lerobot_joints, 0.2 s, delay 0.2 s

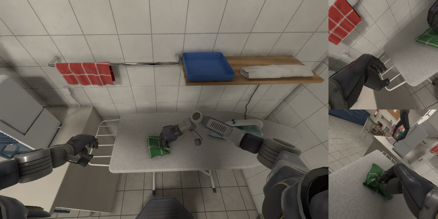R joints 42 52 -99 70 113 -55 -88, 428 -31 910, -3 28 -96, -12 95 28, 0, tips 15 44 124, 25 52 126, 3 51 126, -13 47 122, -28 49 109. L joints 88 100 -131 129 20 -29 77, 356 291 1031, 3 0 -100, -99 14 -3, 26, tips 15 -26 124, 21 -67 125, 4 -68 125, -12 -68 121, -28 -70 109. Torso joints 727. Base. Camera 110 -4 1584, 64 -4 -77, -7 -100 0
{"right_j1.pos": 42.0, "right_j2.pos": 51.7, "right_j3.pos": -98.9, "right_j4.pos": 70.3, "right_j5.pos": 112.8, "right_j6.pos": -54.9, "right_j7.pos": -88.4, "right_grip.pos": 0, "right_thumb_x.pos": 14.9, "right_thumb_y.pos": 43.5, "right_thumb_z.pos": 123.9, "right_index_x.pos": 25.1, "right_index_y.pos": 52.3, "right_index_z.pos": 125.8, "right_middle_x.pos": 3.2, "right_middle_y.pos": 51.3, "right_middle_z.pos": 126.1, "right_ring_x.pos": -12.5, "right_ring_y.pos": 47.3, "right_ring_z.pos": 121.6, "right_little_x.pos": -27.7, "right_little_y.pos": 49.0, "right_little_z.pos": 109.2, "left_j1.pos": 87.6, "left_j2.pos": 100.1, "left_j3.pos": -130.7, "left_j4.pos": 129.0, "left_j5.pos": 19.7, "left_j6.pos": -29.1, "left_j7.pos": 76.6, "left_grip.pos": 27, "left_thumb_x.pos": 14.8, "left_thumb_y.pos": -26.2, "left_thumb_z.pos": 124.4, "left_index_x.pos": 21.0, "left_index_y.pos": -67.0, "left_index_z.pos": 125.3, "left_middle_x.pos": 3.8, "left_middle_y.pos": -67.7, "left_middle_z.pos": 125.5, "left_ring_x.pos": -12.0, "left_ring_y.pos": -67.6, "left_ring_z.pos": 121.5, "left_little_x.pos": -27.6, "left_little_y.pos": -70.0, "left_little_z.pos": 109.5, "t1.pos": 726.9, "forward.pos": 0.0, "left.pos": 0.0, "turn_left.pos": 0.0}

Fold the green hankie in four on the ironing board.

{"right_j1.pos": 41.4, "right_j2.pos": 52.8, "right_j3.pos": -100.1, "right_j4.pos": 70.6, "right_j5.pos": 110.7, "right_j6.pos": -53.7, "right_j7.pos": -86.3, "right_grip.pos": 0, "right_thumb_x.pos": 18.7, "right_thumb_y.pos": 70.6, "right_thumb_z.pos": 110.0, "right_index_x.pos": 19.6, "right_index_y.pos": 36.8, "right_index_z.pos": 119.0, "right_middle_x.pos": 4.6, "right_middle_y.pos": 41.9, "right_middle_z.pos": 121.3, "right_ring_x.pos": -12.5, "right_ring_y.pos": 47.2, "right_ring_z.pos": 121.6, "right_little_x.pos": -27.7, "right_little_y.pos": 49.2, "right_little_z.pos": 109.2, "left_j1.pos": 87.6, "left_j2.pos": 100.1, "left_j3.pos": -130.8, "left_j4.pos": 128.9, "left_j5.pos": 19.7, "left_j6.pos": -29.2, "left_j7.pos": 76.6, "left_grip.pos": 27, "left_thumb_x.pos": 15.4, "left_thumb_y.pos": -25.4, "left_thumb_z.pos": 124.7, "left_index_x.pos": 20.9, "left_index_y.pos": -67.4, "left_index_z.pos": 126.1, "left_middle_x.pos": 3.8, "left_middle_y.pos": -67.6, "left_middle_z.pos": 125.5, "left_ring_x.pos": -12.4, "left_ring_y.pos": -66.9, "left_ring_z.pos": 122.3, "left_little_x.pos": -27.0, "left_little_y.pos": -69.4, "left_little_z.pos": 109.5, "t1.pos": 726.9, "forward.pos": 0.2, "left.pos": 0.0, "turn_left.pos": 0.0}
